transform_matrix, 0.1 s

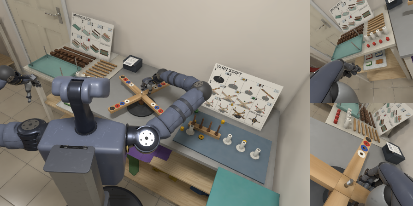R 591 -210 107, -3 6 -100, 77 64 2, 30, tips 15 23 124, 23 67 126, 4 68 125, -12 69 122, -28 64 110. L 380 372 242, 0 0 -100, -100 0 0, 96, tips 15 12 123, 21 -106 124, 4 -106 125, -13 -107 122, -28 -104 102. Base. Camera -444 -218 1009, 72 -4 -69, 1 -100 7
right matrix: -0.642 0.766 -0.028 0.591 0.764 0.643 0.057 -0.210 0.062 0.016 -0.998 0.107; gripper: 0.030; thumb: 0.015 0.023 0.124; index: 0.023 0.067 0.126; middle: 0.004 0.068 0.125; ring: -0.012 0.069 0.122; little: -0.028 0.064 0.110
left matrix: 0.000 -1.000 -0.001 0.380 -1.000 0.000 0.000 0.372 0.000 0.001 -1.000 0.242; gripper: 0.096; thumb: 0.015 0.012 0.123; index: 0.021 -0.106 0.124; middle: 0.004 -0.106 0.125; ring: -0.013 -0.107 0.122; little: -0.028 -0.104 0.102
base: 0.000 0.000 0.000

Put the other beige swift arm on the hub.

right matrix: -0.643 0.765 -0.029 0.590 0.763 0.643 0.059 -0.210 0.064 0.016 -0.998 0.107; gripper: 0.015; thumb: 0.016 0.042 0.120; index: 0.021 0.055 0.123; middle: 0.004 0.064 0.124; ring: -0.012 0.066 0.121; little: -0.028 0.065 0.109
left matrix: 0.000 -1.000 0.000 0.380 -1.000 0.000 0.000 0.372 0.000 0.000 -1.000 0.242
